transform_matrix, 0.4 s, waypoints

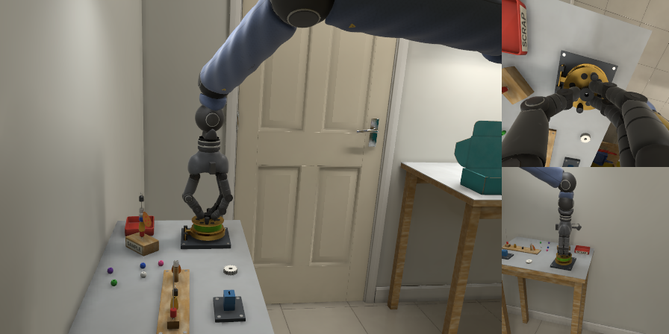R 667 -733 84, 0 0 -100, -100 6 0, 13, tips 0 -19 176, 15 15 177, -15 18 177. Base. Camera 1007 335 505, -39 -89 -25, -92 39 5
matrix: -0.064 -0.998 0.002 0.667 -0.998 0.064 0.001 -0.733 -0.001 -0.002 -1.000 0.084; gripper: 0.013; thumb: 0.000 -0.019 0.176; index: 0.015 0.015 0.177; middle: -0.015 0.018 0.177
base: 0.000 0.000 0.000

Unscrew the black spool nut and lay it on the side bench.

matrix: 0.664 -0.748 0.000 0.666 -0.748 -0.664 0.002 -0.732 -0.001 -0.001 -1.000 0.084; gripper: 0.000; thumb: 0.000 -0.005 0.170; index: 0.015 0.010 0.175; middle: -0.015 0.010 0.174
